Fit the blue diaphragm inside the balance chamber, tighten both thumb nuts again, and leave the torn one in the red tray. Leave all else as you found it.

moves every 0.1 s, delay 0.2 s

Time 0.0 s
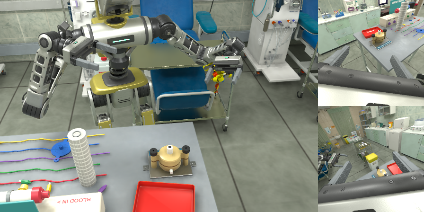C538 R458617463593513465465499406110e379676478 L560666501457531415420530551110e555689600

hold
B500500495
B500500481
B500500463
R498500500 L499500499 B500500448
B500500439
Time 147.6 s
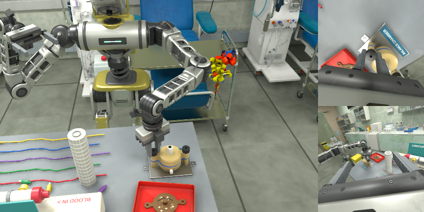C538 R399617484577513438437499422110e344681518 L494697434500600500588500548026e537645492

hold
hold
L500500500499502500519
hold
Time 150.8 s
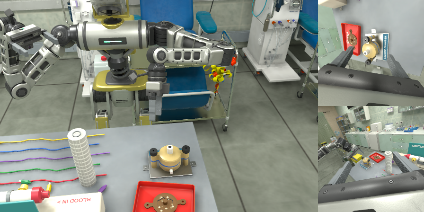C538 R399617484577513438437499422110e344681518 L496671453496588453520546586090e561640511

done
